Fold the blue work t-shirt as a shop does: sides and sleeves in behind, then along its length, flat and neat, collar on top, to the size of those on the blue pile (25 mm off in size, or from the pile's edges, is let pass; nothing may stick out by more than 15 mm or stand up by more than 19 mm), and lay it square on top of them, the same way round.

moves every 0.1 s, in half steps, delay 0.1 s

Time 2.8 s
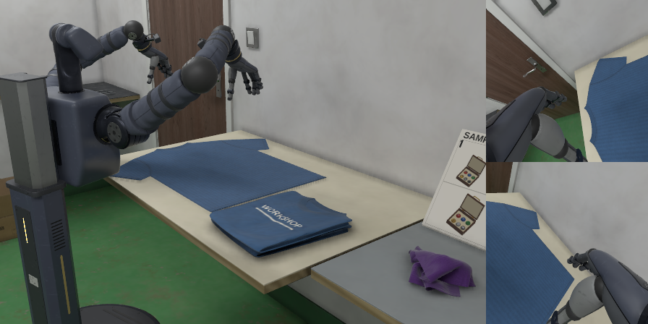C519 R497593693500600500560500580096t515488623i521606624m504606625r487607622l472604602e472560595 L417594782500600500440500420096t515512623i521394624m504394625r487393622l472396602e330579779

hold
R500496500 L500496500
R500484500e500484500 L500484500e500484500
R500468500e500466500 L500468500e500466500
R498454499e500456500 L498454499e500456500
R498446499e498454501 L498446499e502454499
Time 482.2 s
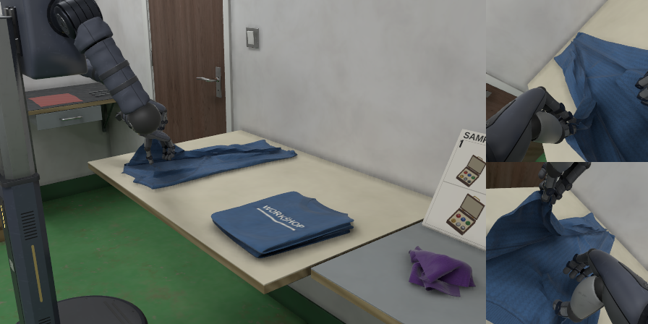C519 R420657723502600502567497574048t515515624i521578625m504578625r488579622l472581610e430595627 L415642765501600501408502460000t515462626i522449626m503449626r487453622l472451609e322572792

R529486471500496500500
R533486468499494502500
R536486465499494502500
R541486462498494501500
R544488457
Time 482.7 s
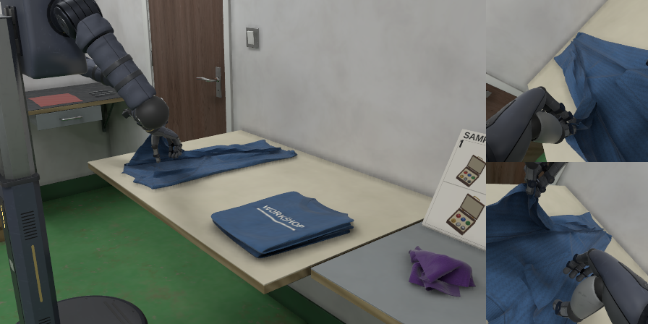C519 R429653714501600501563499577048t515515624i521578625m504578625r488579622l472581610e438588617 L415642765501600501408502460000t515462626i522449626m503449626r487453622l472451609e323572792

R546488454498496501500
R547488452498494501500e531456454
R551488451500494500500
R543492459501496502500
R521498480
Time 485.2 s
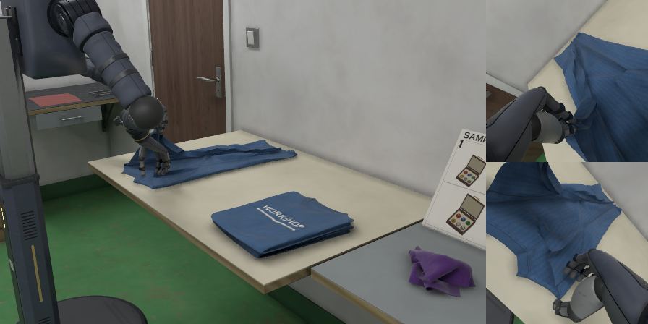C519 R417661691489598487567517572048t515515624i521578625m504578625r488579622l472581610e433587606 L415642765501600501408502460000t515462626i522449626m503449626r487453622l472451609e323572792

R493516498497504503500
R498514499499502502500
hold
R499502498
hold
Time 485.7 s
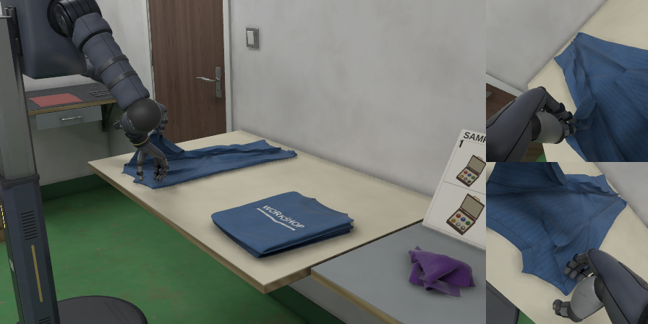C519 R416664691486598485568520570048t515515624i521578625m504578625r488579622l472581610e432588607 L415642765501600501408502460000t515462626i522449626m503449626r487453622l472451609e323572792

hold
hold
R500504500
R500510500
R500512500
R500510500501502502500
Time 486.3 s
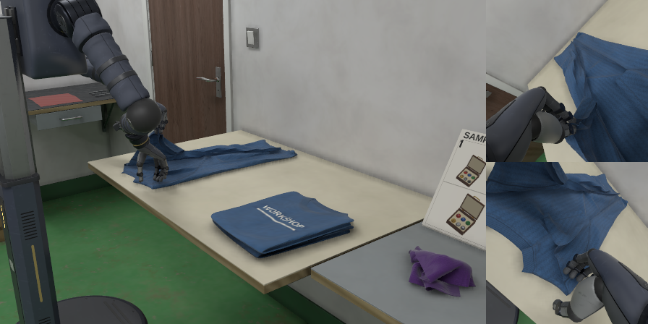C519 R416665691486598485568520570048t515515624i521578625m504578625r488579622l472581610e432589607 L415642765501600501408502460000t515462626i522449626m503449626r487453622l472451609e323572792

R500510500e504500505
R500510500
R501510502
R500510500
hold
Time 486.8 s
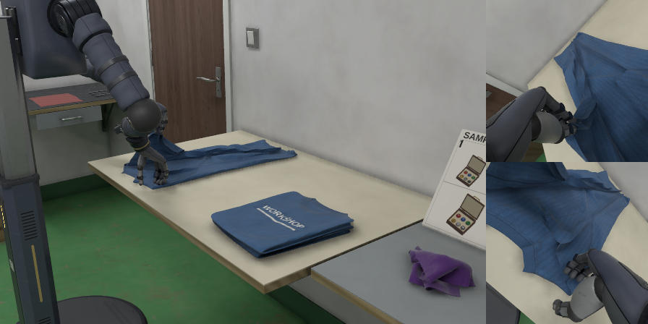C519 R416668691485598485569521570047t515515624i521577625m504577625r488579622l472581610e432589608 L415642765501600501408502460000t515462626i522449626m503449626r487453622l472451609e323572792

R500500500m500502501
hold
R500500500i500502500m499502501
hold
hold
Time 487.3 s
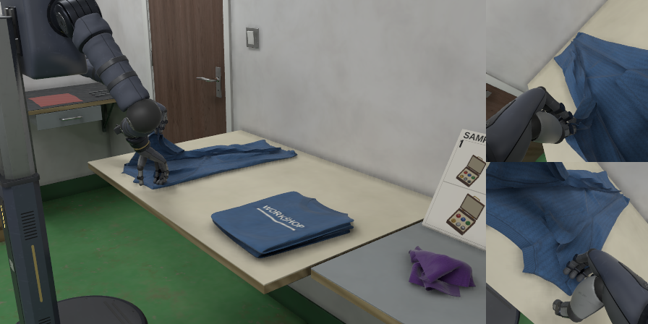C519 R415668691485598485569521570048t515515624i521578625m504578625r488579622l472581610e432589608 L415642765501600501408502460000t515462626i522449626m503449626r487453622l472451609e323573792

hold
R501502498
R503502495m500502500
R505502495
R506502492i501501501
R508502492
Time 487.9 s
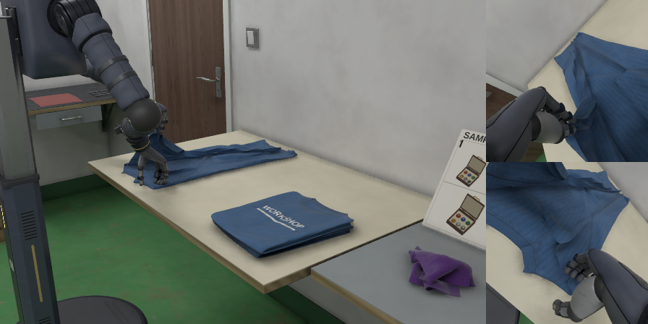C519 R416668690486598485569521570049t515515624i521579625m504579625r488579622l472581610e432588607 L415642765502600501408502460000t515462626i522449626m503449626r487453622l472451609e323572792

R508502492
R506502492498500501500m500501500
R506504492
R508504492m501500500
R508502490i499501499
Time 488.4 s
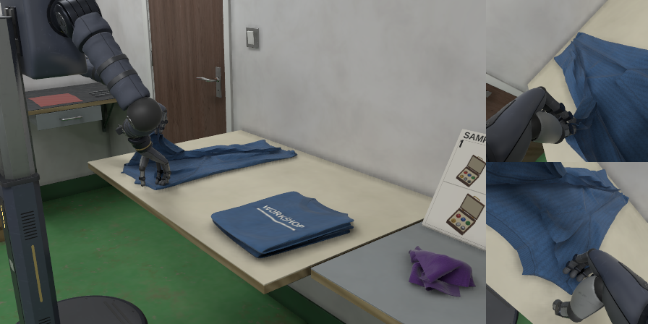C519 R418668688485598485569521570049t515515624i522578626m504579625r488579622l472581610e433587606 L415642765502600501408502460000t515462626i522449626m503449626r487453622l472451609e323572792

R508502490
R508502492
R506502492m499499501
R506502492
R505502495i500500501
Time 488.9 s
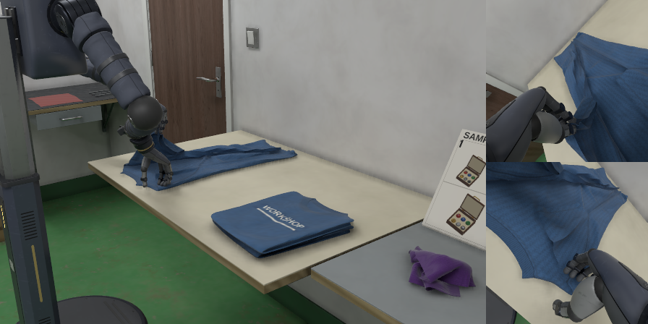C519 R420668686485598485569521570048t515515624i521579625m504578625r488579622l472581610e434586604 L415642765501600501408502460000t515462626i522449626m503449626r487453622l472451609e323572792

hold
R501502498
hold
hold
R499494498t500505500i500495500m500495500r500495500l500496500
R499484498
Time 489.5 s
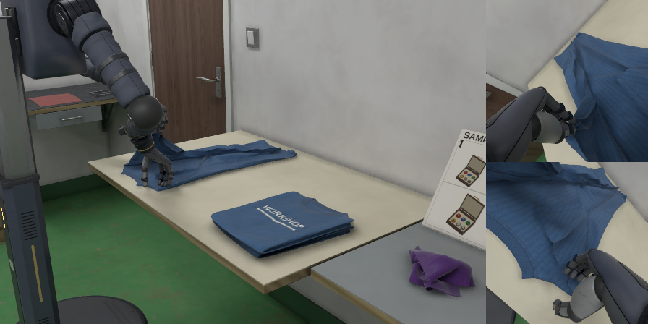C519 R420667686485598485569521570047t515516624i521577626m504577626r488578622l472580610e434586603 L415642765501600501408502460000t515462626i522449626m503449626r487453622l472451609e323573792

R501478498r500495500
R500478500t500501500r500494500l500494500
R500480500t500506499i500495499m500498499r500493500l500492500
R501480502t500501500i500497499r500497500l500495500
R501480502503498497500t500505499i500495499m500497499r500496500l500495500
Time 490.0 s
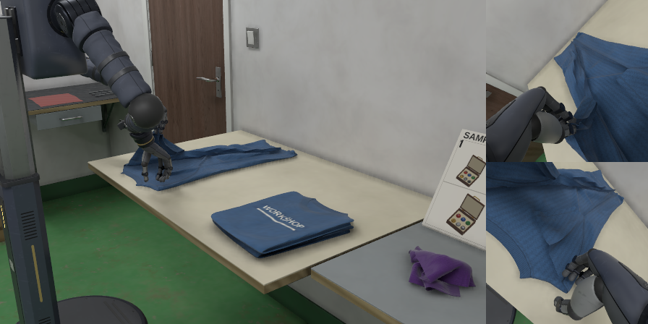C519 R420662686485598485569521570033t515522624i521570625m504572625r488568622l472571610e435584602 L415642765501600501408502460000t515462626i522449626m503449626r487453622l472451609e323572792

R502482501505496496500t500499500i500502500m500501500r500504500l500504500
R505484503505494496500t500499501
R506484509507494494500r500505500
R509484510507494494500
R511484511505494496500
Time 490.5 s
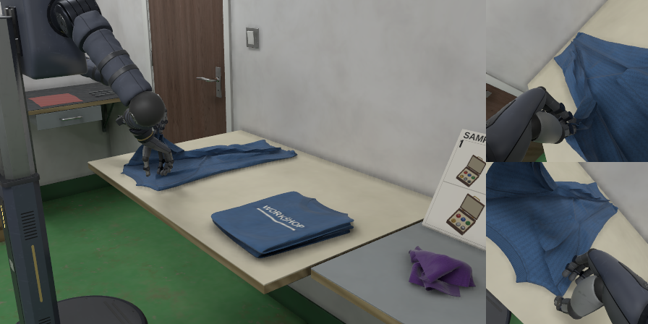C519 R422657687491599490566514574036t515521625i521572625m504573625r488573622l472574610e436582600 L415642765501600501408502460000t515462626i522449626m503449626r487453622l472451609e323572792

R514484515505496496500
R516486514507496494500
R517486516507494494500
R520486519507494494500e514492506
R522486521505496496500
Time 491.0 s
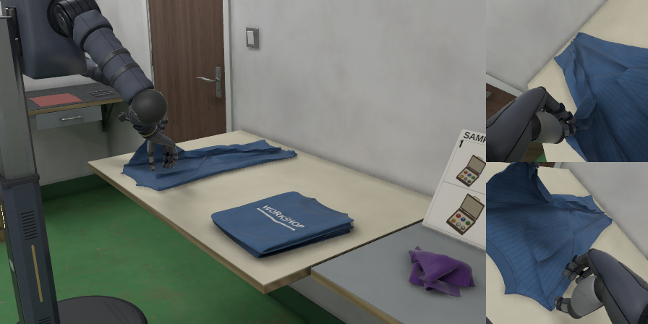C519 R427653692496600495562506578036t515521625i521572625m504573625r488573622l472575610e438581601 L415642765501600501408502460000t515462626i522449626m503449626r487453622l472451609e323573792

R523488523505496496500
R523488525507494494500
R522490521507494494500
R514494513
hold
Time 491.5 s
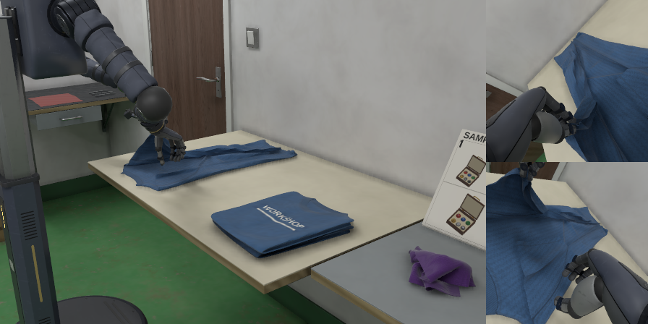C519 R433650698500600500559500581036t515521625i521572625m504573625r488573622l472575610e441580603 L415642765501600501408502460000t515462626i522449626m503449626r487453622l472451609e323573792

hold
hold
R492502517500502500500t500496499i500505500m500504500r500504500l501504500
R484506533498506501500
R479508543499508502500
R478508548499508502500t500499500
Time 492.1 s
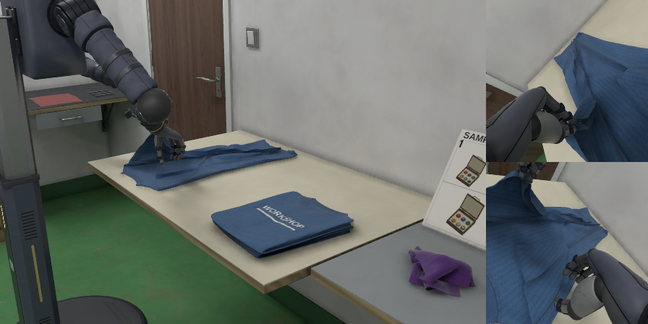C519 R430651703499600499562501579043t515518624i521576625m504576625r488576622l473578610e439584609 L415642765501600501408502460000t515462626i522449626m503449626r487453622l472451609e323573792

R476510548498508501500e486530554
R476512550498510501500e482528557
R478514548498510501500e477528554
R477516546499510502500e474528551
R478518541499512502500e476524548
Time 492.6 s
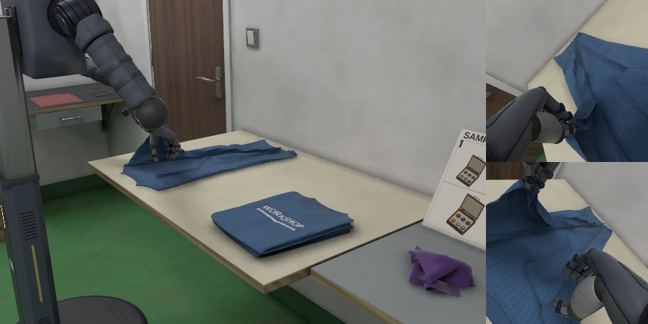C519 R424654716498600498568503573044t515518624i521577625m504577625r488577622l473578610e433592624 L415642765501600501408502460000t515462626i522449626m503449626r487453622l472451609e323573792

R481518538498512501500
R486520533498510501500
R488522526498510501500
R489522520501512502500
R492520517501510502500
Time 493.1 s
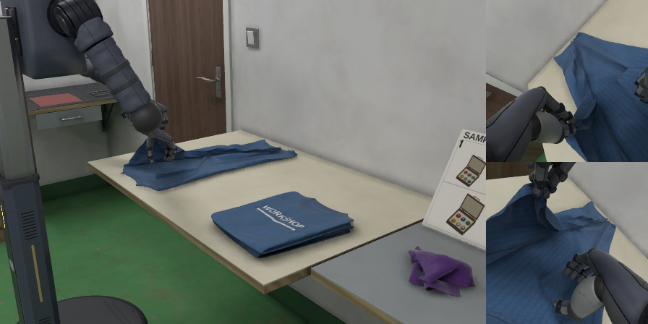C519 R420660725496600496576506565044t515518624i521577625m504577625r488577622l473578610e426597634 L415642765501600501408502460000t515462626i522449626m503449626r487453622l472451609e323572792

R495520512498508501500
R496520507498508501500
R499518504500508500500
R499514502500506500500
R500508500
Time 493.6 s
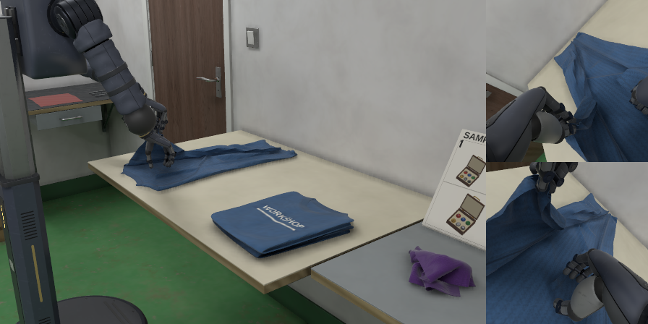C519 R418665728494600496581507559044t515518624i521577625m504577625r488577622l473578610e422599638 L415642765501600501408502460000t515462626i522449626m503449626r487453622l472451609e323572792

R500502500500502500500
R500500500
hold
hold
R500504500
R500506500
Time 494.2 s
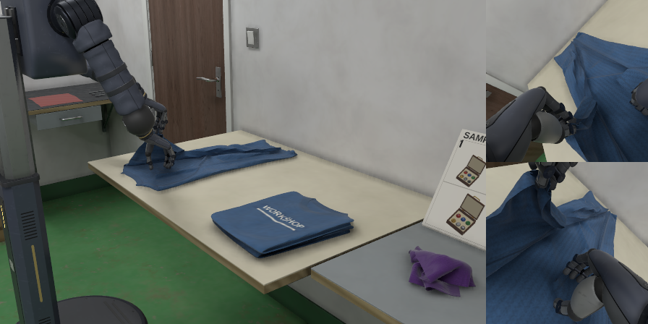C519 R418666728494600496581507558044t515518624i521577625m504577625r488577622l473578610e422599638 L415642765501600501408502460000t515462626i522449626m503449626r487453622l472451609e323572792

R500508500
R499508498
R499508498
R500510500
R500510500501498502500
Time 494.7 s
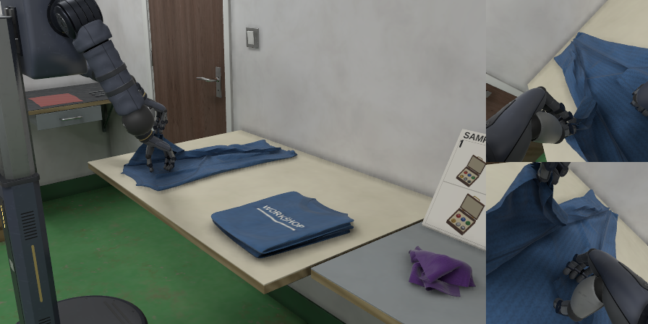C519 R418669728494600496581507558044t515518624i521577625m504576625r488577622l473578610e421600639 L415642765501600501408502460000t515462626i522449626m503449626r487453622l472451609e323572792

R500508500
R500500500500500500500i500500501m500500501
hold
hold
hold
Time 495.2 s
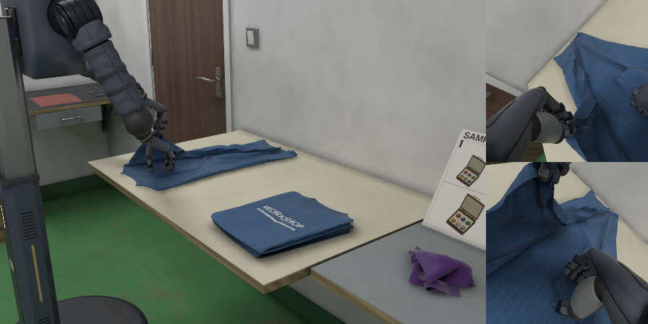C519 R419669728494600496581507558043t515518624i521576626m504576625r488577622l473578610e421600638 L415642765501600501408502460000t515462626i522449626m503449626r487453622l472451609e323572792

Rm500501500
Ri501501500
R499502498t500502500i501497500m500498500r500497500l500499500
R500502500t500505500i500494500m500495500r500495500l500497500
R502502501500500500500r500495500
R504502501t500504500i500494500m500495500r500495500l500497500
R504502501499500498500t500503500i500494500m500495500r500495500l500497500
R505502503500500500500t500503500i500494500m500495500r500495500l500497500
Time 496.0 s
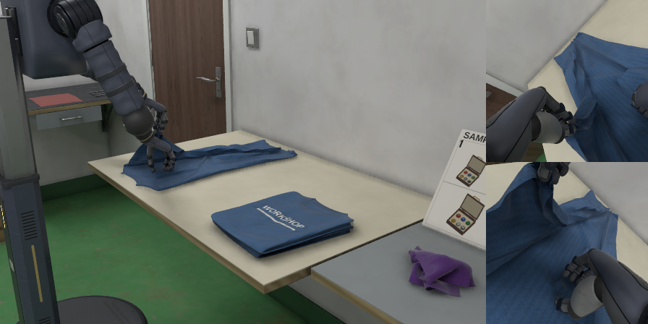C519 R419669728495600497581506558032t515522624i521569626m504570625r488571622l473575610e421599639 L415642765501600501408502460000t515462626i522449626m503449626r487453622l472451609e323572792

R505502503t500503500i500494499m500495500r500495500l500496500
R505502503499500502500t500504500i500493499m500495500r500495500l500496500
R505502503t500504500i500494500m500495500r500495500l500496500
R505502503499500502500t500504500m500495500r500495500l500495500
R505500503t500504500i500495500m500495500r500495500l500495500
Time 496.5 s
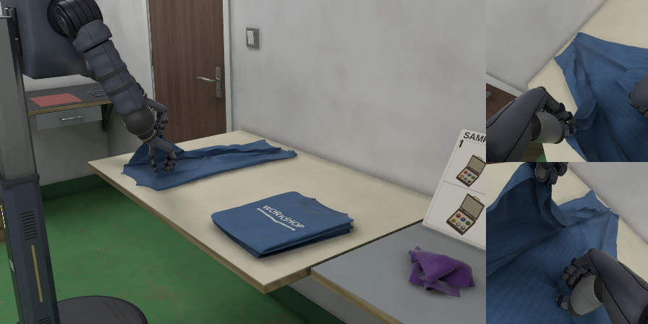C519 R421669729494600496581507558020t515527624i521561626m504562625r488563622l473569610e422599640 L415642765501600501408502460000t515462626i522449626m503449626r487453622l472451609e323572792

R505502503499500502500t500504500i500494500m500495500r500495500l500495500
R505502503t500504500i500494500m500495500r500495500l500494500
R503502503499500502500t500504500i500494500m500495500r500495500l500494500
R503502503t500505500i500494499m500495500r500494500l500494500
R505502503498500501500t500505500i500494499m500495500r500494500l500494500
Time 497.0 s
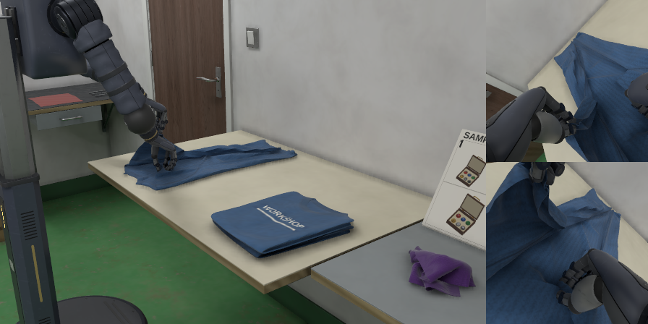C519 R422669730492600495581510558007t515532624i521553626m504555625r488555622l472561610e422599641 L415642765501600501408502460000t515462626i522449626m503449626r487453622l472451609e323572792

R505502503499500502500t500506500i500494499m500495500r500494500l500494500
R503500503499500502500t500506500m500495500r500494500l500494500
R502500501m500495500l500494499
Rt500511497i499495498m500497499l500495499
Rt501520493i499491496m501495497
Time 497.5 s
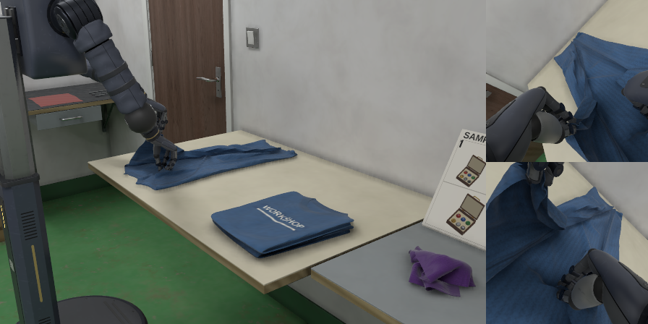C519 R423669731491599494581511558002t515533626i521549625m504550626r488547622l472551609e423598642 L415642765501600501408502460000t515462626i522449626m503449626r487453622l472451609e323572792

Rt502526491i498488495m501493496
hold
hold
hold
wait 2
R499498498
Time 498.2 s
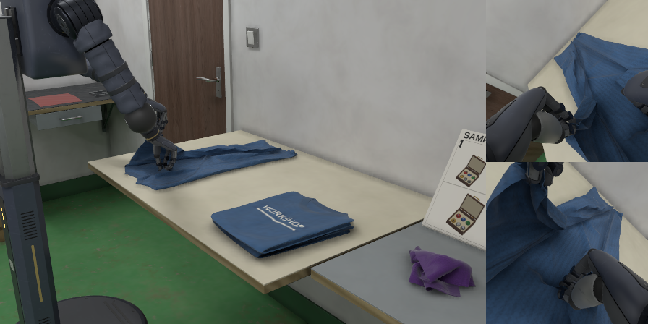C519 R423669731491599494581511558000t514534626i518549625m504550626r488547622l472549609e423598642 L415642765501600501408502460000t515462626i522449626m503449626r487453622l472451609e323572792

R499494498
R499490498
R498490499
R498490501
R498490501
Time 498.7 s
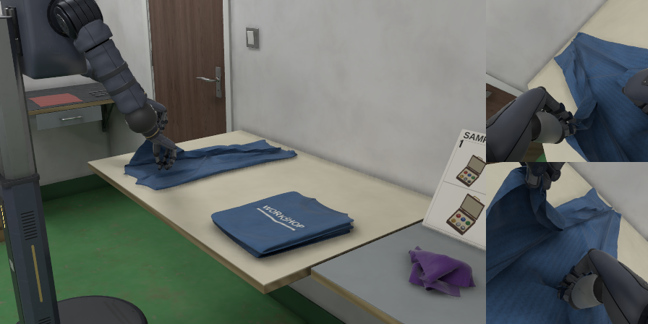C519 R422667730491599494581511558000t514534626i518549625m504550626r488547622l472549609e423598641 L415642765501600501408502460000t515462626i522449626m503449626r487453622l472451609e323572792

R499490498
R499490498
hold
hold
hold
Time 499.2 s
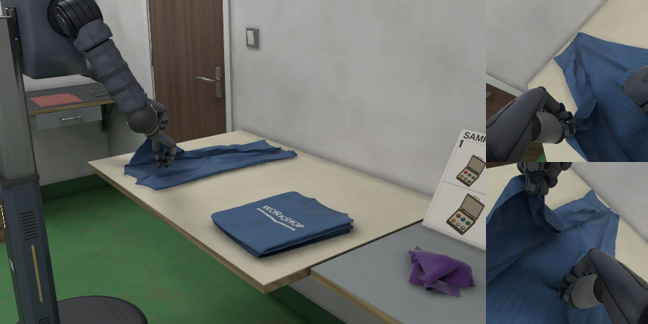C519 R422665730491599494581511558000t514534626i518549625m504550626r488547622l472549609e424598640 L415642765501600501408502460000t515462626i522449626m503449626r487453622l472451609e323572792

R498488501503498495500 L497502505500504500500
R498476501508496490500 L497504511500508500500
R498474499509496489500 L495504514500510500500
R498476499508496490500 L495504512500512500500
R498478499507496488500e508496490 L495506512500510500500
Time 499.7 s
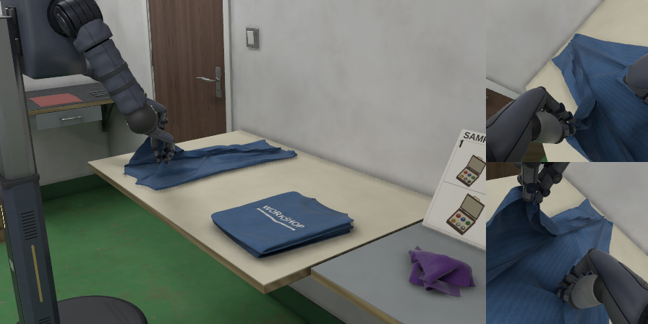C519 R422660730499600500580501561000t514534626i518549625m504550626r488547622l472549609e424598638 L414643767502600501406502467000t515462626i522448626m503449626r487453622l472451609e321570793

R498478499509496489500 L497506511500510500500
R500480500509498489500 L496504509500510500500
R499484498508498490500 L496504509500510500500
R498486499508496490500 L496504509500510500500
R498490501508496490500 L498502507500510500500
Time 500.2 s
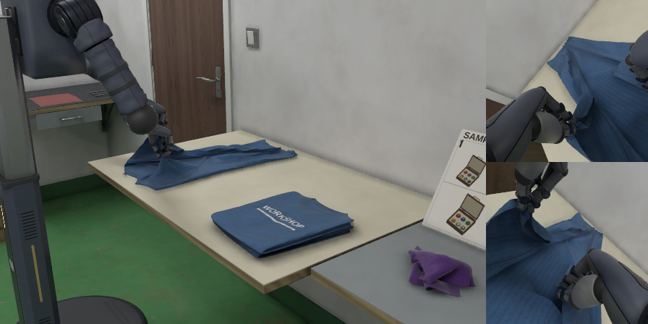C519 R422654730509599508577488563000t514534626i518549625m504550626r488547622l472549609e425598635 L413644770502600501403502476000t515462626i522448626m503449626r487453622l472451609e319568795

R500494500509496487500 L497502505500510500500
R500496500509496489500 L499502504500510500500
R499496502506498492500 L501500502500510500500
R501498504503500495500 L499500502500510500500
R499502504503500497500
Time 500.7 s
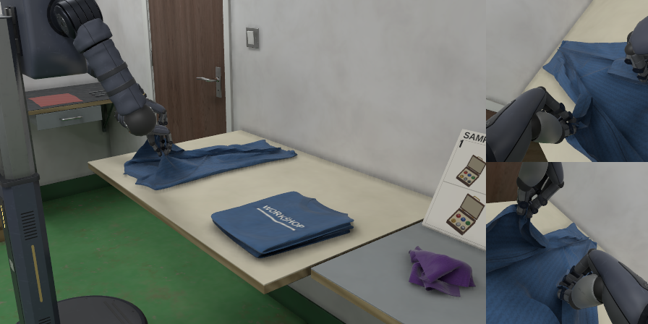C519 R422653731517597514574478563000t514534626i518549625m504550626r488547622l472549609e424598633 L413645771502600501401502486000t515462626i522448626m503449626r487453622l472451609e319565796

R498502509503500497500
R499500511503500497500
R499500511503500497500
R497502513503500495500
R497502513
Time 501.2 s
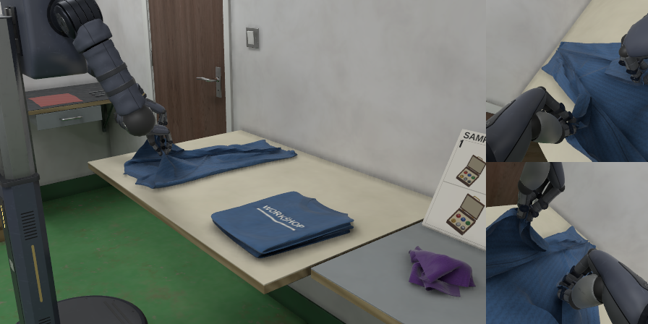C519 R422654734521596517573473563000t514534626i518549625m504550626r488547622l472549609e422599635 L413645771502600501401502486000t515462626i522448626m503449626r487453622l472451609e319565797

R498504515503500497500
R498504517503500497500 L500500500500502500500
R497504518503500497500
R498504517503500497500
R498502509501500498500
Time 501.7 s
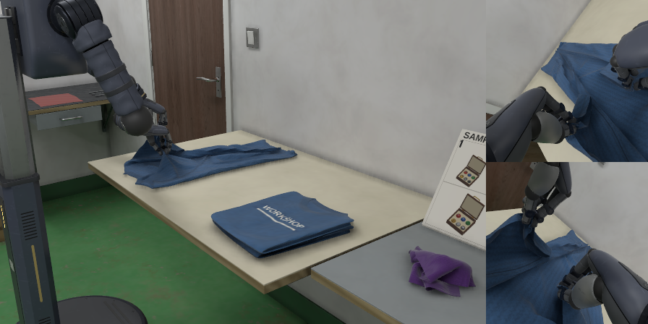C519 R422655739523595520572469562000t514534626i518549625m504550626r488547622l472549609e420600639 L413645771502600500401502487000t515462626i522448626m503449626r487453622l472451609e319565797

R501500502
Re507498502
hold
hold
hold
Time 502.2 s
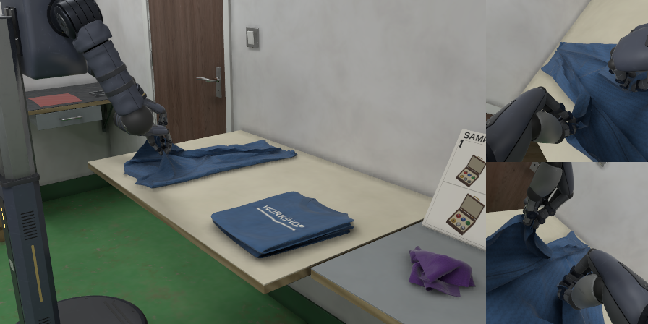C519 R422655739524595520572469562000t514534626i518549625m504550626r488547622l472549609e421600640 L413645771502600501401502487000t515462626i522448626m503449626r487453622l472451609e319565797

hold
R499502504
R500504508
R501502512
R501502512500502500500
R501504512
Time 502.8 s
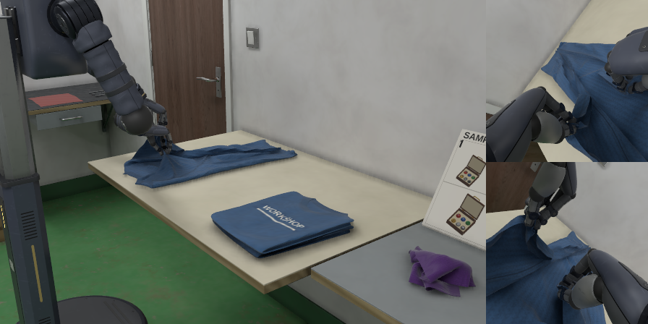C519 R422656742524595520573469561000t514534626i518549625m504550626r488547622l472549609e420600642 L413645771502600501401502487000t515462626i522448626m503449626r487453622l472451609e319565797

R501504510
R501502510
R501504510500502500500
R501504510
R501502510502502501500
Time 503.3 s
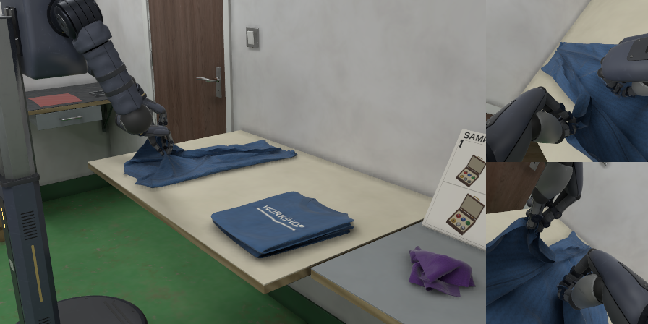C519 R422657745524595519573469561000t514534626i518549625m504550626r488547622l472549609e418600645 L413645771502600501401502487000t515462626i522448626m503449626r487453622l472451609e319565797

R503504510
R501504510
hold
R501500502
hold
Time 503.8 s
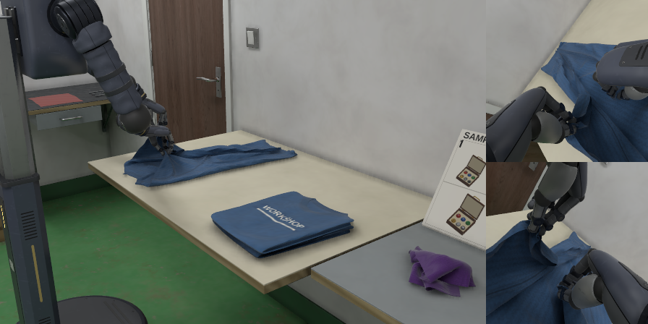C519 R423657747524595520574469560000t514534626i518549625m504550626r488547622l472549609e418600647 L413645771502600501401502487000t515462626i522448626m503449626r487453622l472451609e319565797

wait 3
R500506500498502501500
R501512502
R499512504499502502500
R499512504499502502500
R499514502499502502500
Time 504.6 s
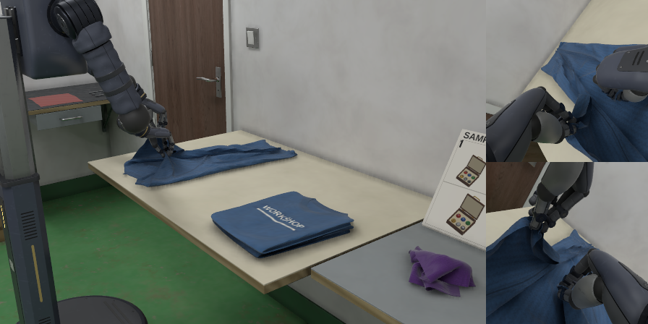C519 R423660747523596518575471559000t514534626i518549625m504550626r488547622l472549609e416600648 L413645771502600501401502487000t515462626i522448626m503449626r487453622l472451609e319565797

R501514502499504502500
R501514502
R501512502498502501500
R499512504497502503500
R499512504
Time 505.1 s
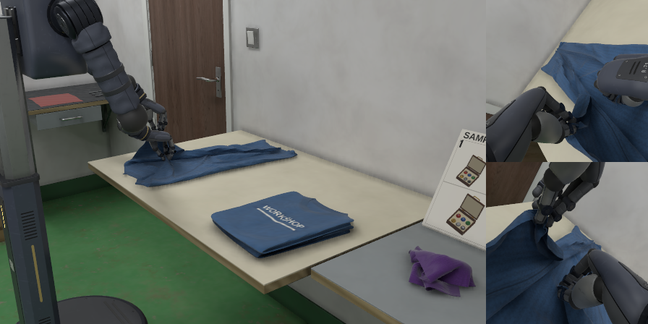C519 R422664748521596516577473558000t514534626i518549625m504550626r488547622l472549609e414600651 L413645771502600501401502487000t515462626i522448626m503449626r487453622l472451609e319565797

R501514502498502501500
R501514502498502501500
R501512504499502502500e499496513
R501512502499502502500e501496512
R501508502
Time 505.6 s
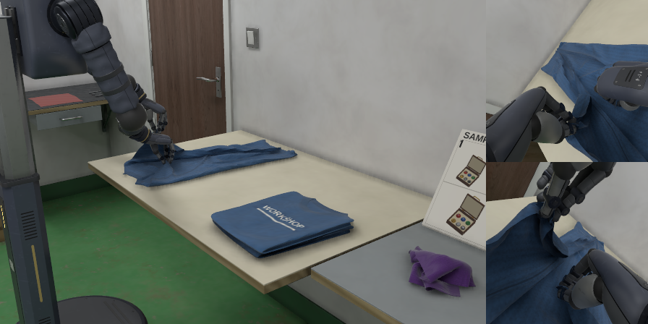C519 R423668749520597514579476557000t514534626i518549625m504550626r488547622l472549609e413600654 L413645771502600501401502487000t515462626i522448626m503449626r487453622l472451609e319565797

hold
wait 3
Rt503522492i501489496m500495497r500502500l500501501
Rt502511496i502500499m500504499r499510501l499507501
Rt501498499i502512501m500512500r500514500l499517501
Rt501493499i502512500r500515500l501518500
